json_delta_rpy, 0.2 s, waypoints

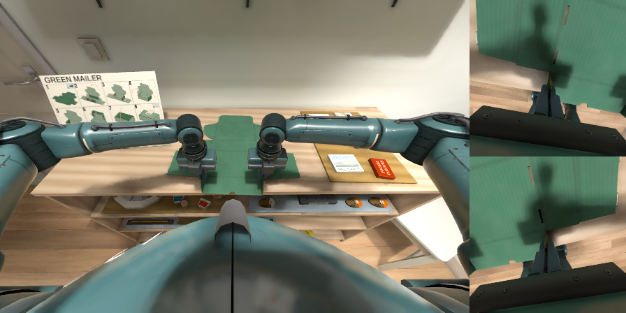R 406 -101 56, 0 -1 -100, -2 -100 1, 3. L 410 109 54, 1 0 -100, -5 -100 0, 2. Base. Head -1 50. Camera 107 -1 513, 65 -1 -76, -1 -100 0

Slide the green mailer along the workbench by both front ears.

{"right": {"position": {"x": -8.4, "y": -7.7, "z": -6.6}, "rotation": {"roll": 0.1, "pitch": 0.5, "yaw": 1.5}, "grip": 0.16}, "left": {"position": {"x": -12.7, "y": -7.7, "z": -6.3}, "rotation": {"roll": 0.1, "pitch": 0.0, "yaw": 0.9}, "grip": 0.17}, "base": {"forward": 0.1, "left": 0.3, "turn_left": 0.0}}
